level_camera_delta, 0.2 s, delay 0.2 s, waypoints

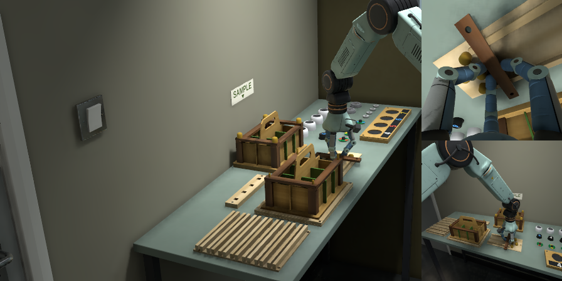R 360 748 1786, 0 100 0, -100 0 1, 20, tips 0 -17 145, 21 11 147, -12 5 145. Base. Camera 772, -3 35 94, 100 8 0

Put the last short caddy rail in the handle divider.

R499454498500499500485t500503499i493496497m506499498 B500500500
